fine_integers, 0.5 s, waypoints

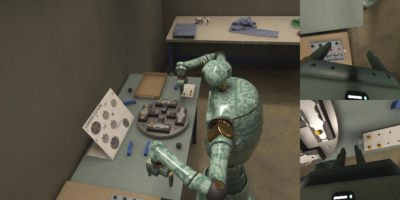R 369 -424 946, 0 0 -100, 0 -100 0, 28. L 341 451 1045, 0 0 -100, -94 34 0, 110. Base. Camera 106 1190 2126, 25 -76 -61, -97 -24 -9
36882,-42449,94610,-31409,-11,45,2759,34083,45066,104532,-17983,25721,-18,11000,0,0,0

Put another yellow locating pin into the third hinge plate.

31287,-55049,90812,-31447,-20,164,2759,34097,45077,104523,-17979,25718,-3,11000,1,-1,-1
